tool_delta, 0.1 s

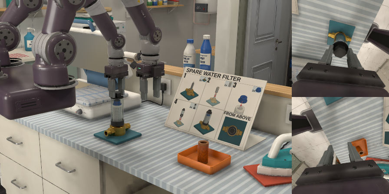R 17 394 1415, 0 100 0, 81 0 59, 46. L -122 444 1620, 0 100 0, -66 0 -75, 45. Base. Camera 641, 0 27 96, 100 0 0

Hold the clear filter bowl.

R500500500500500500500 L500500501501499468500 B500500500
